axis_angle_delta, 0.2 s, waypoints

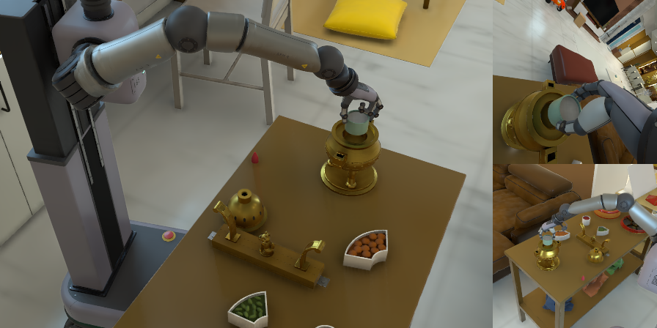R 655 14 192, 0 0 -100, 87 49 0, 47, tips 13 9 104, 20 68 105, 5 69 105, -9 36 47. Base. Camera 670 -1101 1071, -18 70 -69, 97 24 -1

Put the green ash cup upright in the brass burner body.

position: 0.0 0.0 -0.2; rotation: 0.38 -0.62 0.68 0.4; gripper: 3.3; thumb: 0.1 1.5 -0.1; index: -0.1 -0.8 -0.1; middle: 0.0 -0.7 -0.2; ring: 0.0 0.0 0.0
base: 0.0 0.0 0.0
